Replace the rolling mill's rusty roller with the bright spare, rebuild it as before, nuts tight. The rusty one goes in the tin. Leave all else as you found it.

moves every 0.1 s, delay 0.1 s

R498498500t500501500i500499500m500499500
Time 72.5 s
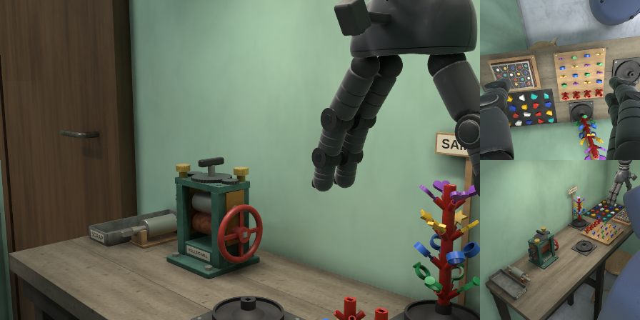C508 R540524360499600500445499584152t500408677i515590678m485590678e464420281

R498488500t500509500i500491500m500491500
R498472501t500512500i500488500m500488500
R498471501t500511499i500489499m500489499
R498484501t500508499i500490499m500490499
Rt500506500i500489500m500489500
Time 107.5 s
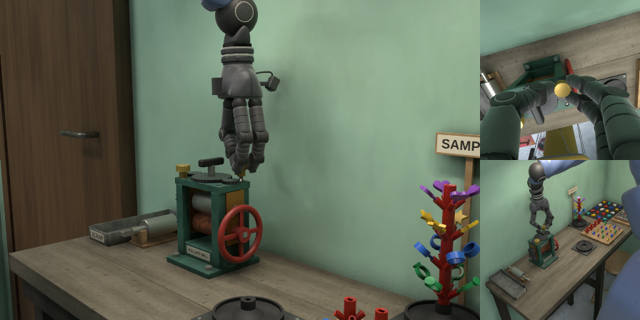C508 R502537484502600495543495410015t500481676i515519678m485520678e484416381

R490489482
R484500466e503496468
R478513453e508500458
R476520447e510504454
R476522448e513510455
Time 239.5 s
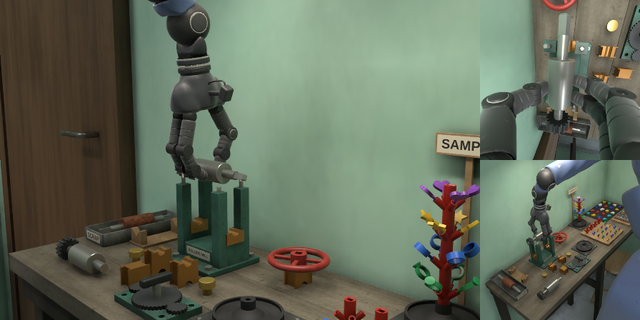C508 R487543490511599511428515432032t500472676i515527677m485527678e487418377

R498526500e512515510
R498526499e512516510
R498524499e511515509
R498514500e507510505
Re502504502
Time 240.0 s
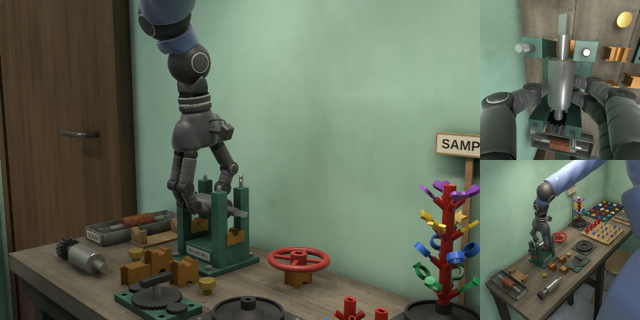C508 R487561489511599510429515432032t500472676i515527678m485527678e493426383

hold
hold
hold
hold
hold
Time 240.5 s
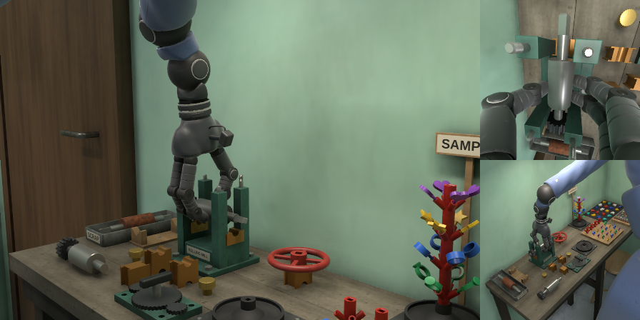C508 R486561490511599510429515432032t500472676i515527677m485527678e493426383

R499495501
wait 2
R498496500
hold
R498497500500501500500
R498499500501501500500
R497501500
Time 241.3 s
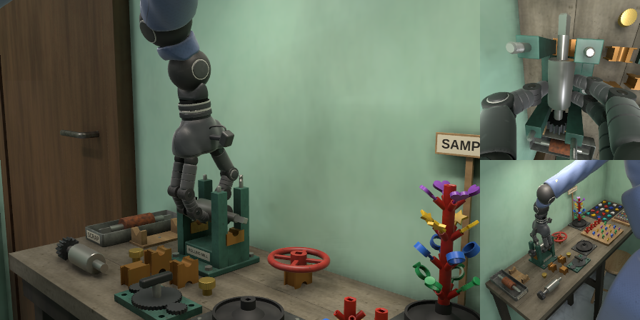C508 R486561490511599510428515432032t500472676i515527677m485527678e493426383

R498501499
R498501500
R498501500
R498501500
R499501500
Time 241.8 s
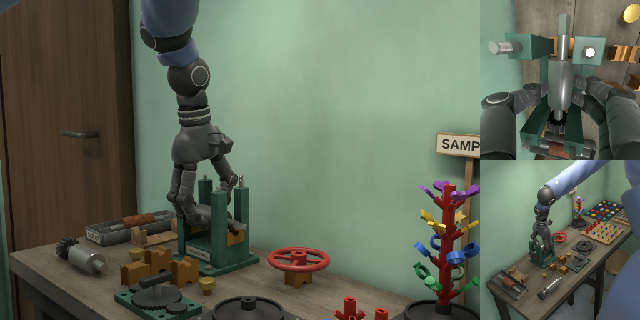C508 R486564490511599511428516432032t500472676i515527677m485527678e494428383

R499501500
R498502500
R498502500e500503505
R499501500e500502504
R499499500e502504502
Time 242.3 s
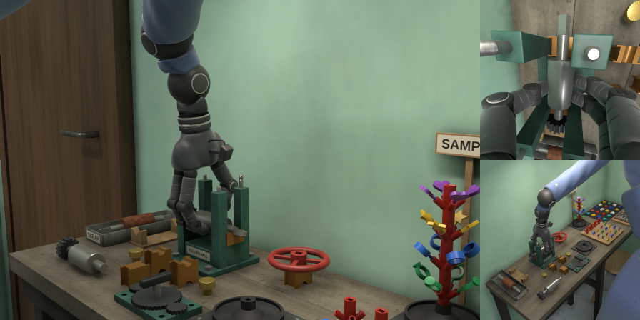C508 R486567490511599511428516432032t500472676i515527677m485527678e495429385

Re502504502
hold
hold
R499496500
hold
hold
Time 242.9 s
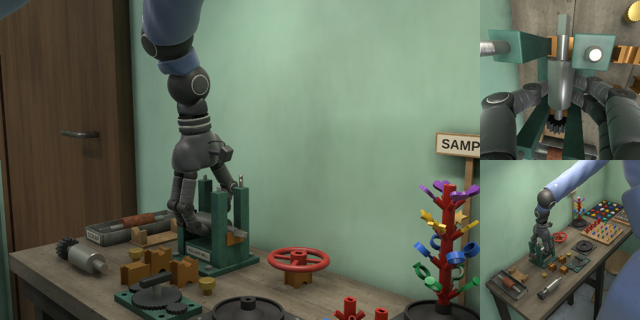C508 R486567490511599511428516432032t500472676i515527677m485527678e495430385

hold
R498496500t500532486m500473489
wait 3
R499499500t500523491i500481494m500480493
Rt500507498i500494499m500494499
Rt500499500i500501500m500501500
Rt500498500i500502500m500502500
Rt500497500i500503500m500503500
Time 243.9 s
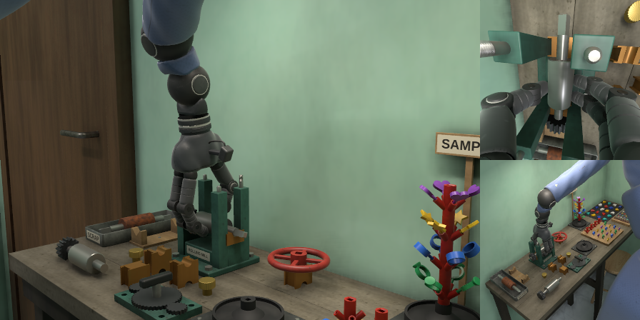C508 R486567490511599511428516432036t500470676i515529678m485529678e496430385

Rt500496500i500504500m500504500
Rt500493500i500507500m500507500
Rm500505500
hold
hold
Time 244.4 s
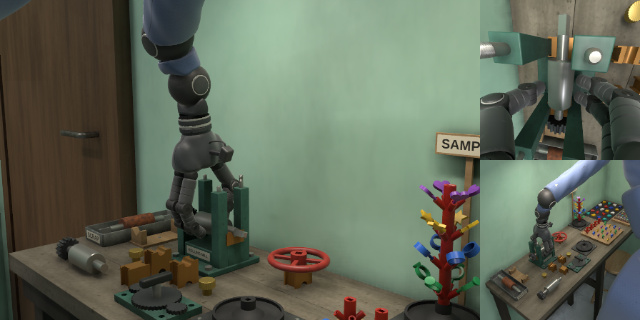C508 R486567490511599511428516432049t500464676i515536678m485536678e496430384

hold
hold
R498485500
R498471500
R498463500500500499500e488483490
R498463501e487483491
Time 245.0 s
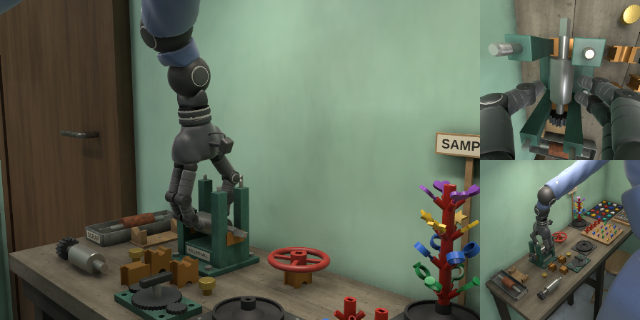C508 R486562490511599511428516432052t500462676i515537678m485536678e494427382

R499463501e488484491
R499465500500503501500e490487490
R492471496500514503500
R484480493501527505500t500503500i500496500m500495500
R480495491501537507500t500504500i500495500
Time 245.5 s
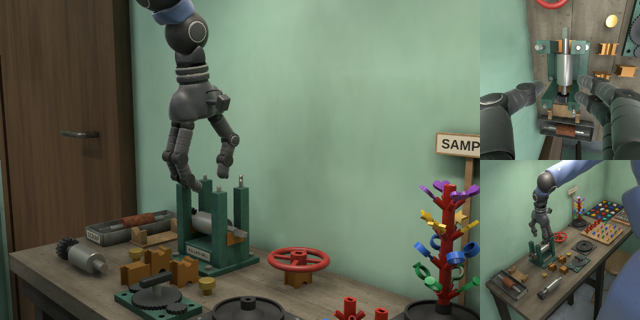C508 R484543489510599510419514444051t500462676i515537678m485536678e488419375

R478510490501542508500t500504500i500495500m500495500e514515500
R478518489500544508500t500504500i500495500m500497500e516518502
R477518489499545508500t500505499i500496499m500495499e517519502
R477517489499544507500t500500501i500499500m500499500e517520502
R478517489499543506500t500508498i500493498m500493498e516520502
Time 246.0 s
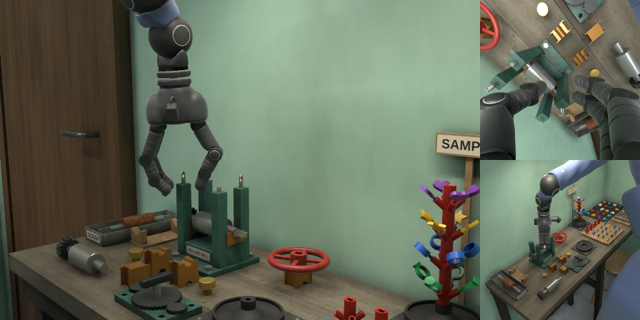C508 R474548483504600506401504511039t500468676i515530678m485530678e494426375

R479521490498540506500t500500501i500500501m500499500e516522504
R481528491498536505500m500502501e517525507
R486532494498526504500i500503501e516525509
R493531498
R498522500m500501500
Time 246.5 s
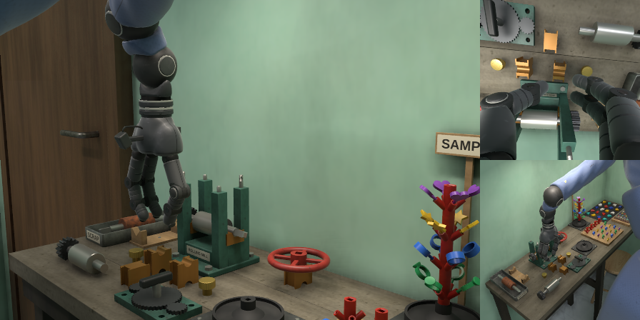C508 R464562478499600503430497572037t500469677i515529678m485529678e502437379

R499509500500500500500
hold
hold
R499501500
R499512500
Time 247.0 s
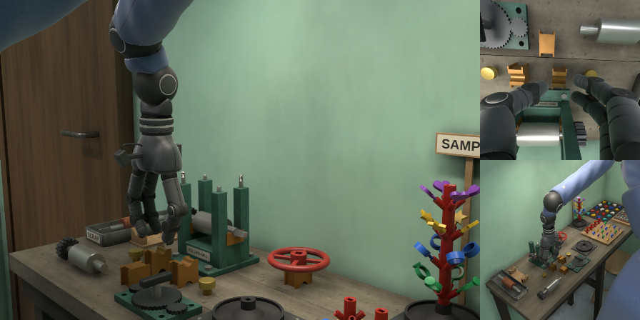C508 R464568477498600502432497573038t500469677i515530678m485530678e504440381

R499522500
R500522500e506513508
R499517500
R498507500
R498501500
